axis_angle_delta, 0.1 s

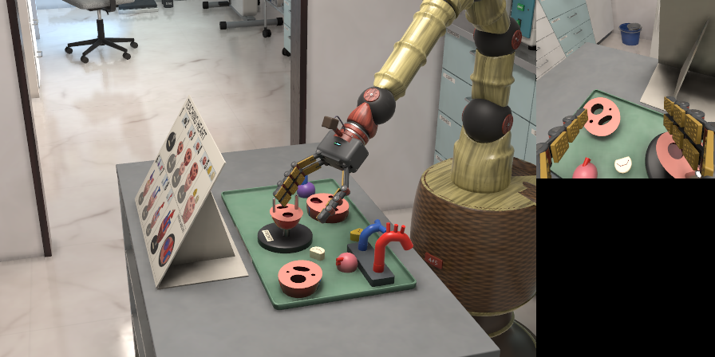R 755 87 138, 80 5 -60, 6 -100 0, 110. Base. Camera 1688 1173 870, -56 -71 -42, -79 62 -1

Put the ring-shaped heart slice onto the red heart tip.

position: 1.1 2.4 -0.9; rotation: 0.05 -0.23 0.97 8.2
base: 0.0 0.0 0.0
